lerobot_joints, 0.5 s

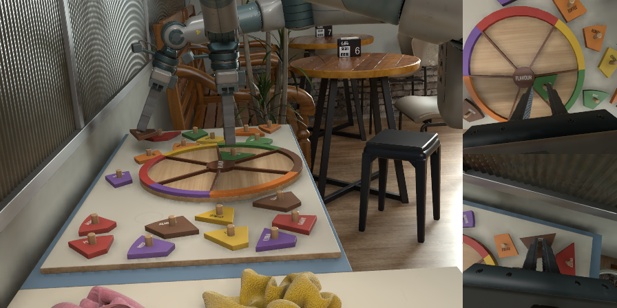R joints 89 29 -99 57 -88 57 5, 877 -251 839, 39 17 -91, 39 -92 0, 11. L joints 108 -7 -121 79 -63 63 95, 592 -130 845, -1 0 -100, 36 -93 0, 36. Torso joints 618. Base. Camera 192 1116 1198, 29 -91 -29, -96 -29 -6
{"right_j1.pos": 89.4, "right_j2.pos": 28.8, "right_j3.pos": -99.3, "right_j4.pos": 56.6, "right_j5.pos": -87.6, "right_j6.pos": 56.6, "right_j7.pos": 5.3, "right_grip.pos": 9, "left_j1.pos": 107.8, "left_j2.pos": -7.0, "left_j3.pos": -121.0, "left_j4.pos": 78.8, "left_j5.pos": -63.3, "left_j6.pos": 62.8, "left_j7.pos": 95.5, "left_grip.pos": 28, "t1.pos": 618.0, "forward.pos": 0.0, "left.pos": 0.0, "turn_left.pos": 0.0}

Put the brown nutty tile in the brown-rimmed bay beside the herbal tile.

{"right_j1.pos": 87.1, "right_j2.pos": 35.2, "right_j3.pos": -90.1, "right_j4.pos": 66.7, "right_j5.pos": -73.1, "right_j6.pos": 70.4, "right_j7.pos": -48.8, "right_grip.pos": 0, "left_j1.pos": 111.8, "left_j2.pos": 7.0, "left_j3.pos": -123.9, "left_j4.pos": 93.6, "left_j5.pos": -67.0, "left_j6.pos": 59.7, "left_j7.pos": 95.5, "left_grip.pos": 28, "t1.pos": 617.9, "forward.pos": 0.0, "left.pos": 0.0, "turn_left.pos": 0.0}
